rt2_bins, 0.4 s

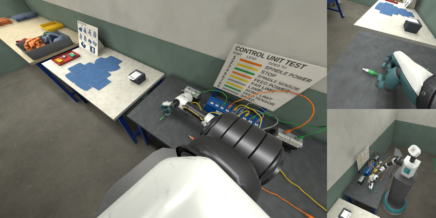R 386 -335 27, -10 40 -91, 99 11 -6, 12, tips 17 28 106, 17 66 108, 6 43 74, -10 40 66, -22 39 60. Base. Head -39 55. Camera 47 -51 730, 44 -36 -82, -63 -77 0

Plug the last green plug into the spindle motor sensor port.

0 120 150 117 129 127 137 229 128 126 129 128 130 129 128 128 128 128 128 129 128 128 129 128 128 128 128 128
